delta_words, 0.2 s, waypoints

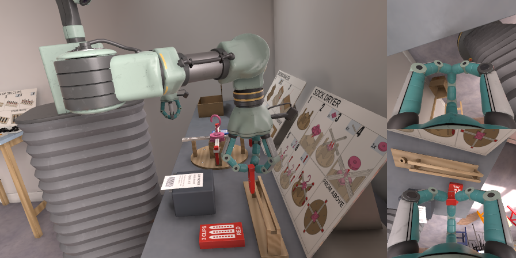R 98 274 507, 0 100 0, -40 0 -92, 18, tips 0 -17 132, 14 8 132, -16 9 132. L -142 323 1194, 0 100 0, 13 0 -99, 0, tips 0 8 133, 7 -3 133, -7 -3 133. Base. Camera 431, -4 31 95, 99 12 0

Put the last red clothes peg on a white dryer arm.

R left 31 up 2 away 79 ccw 13 close 15t500503498i495498497m505498497 L right 0 tipaway 0 open 1t500497498i495503497m505502497 B500500500
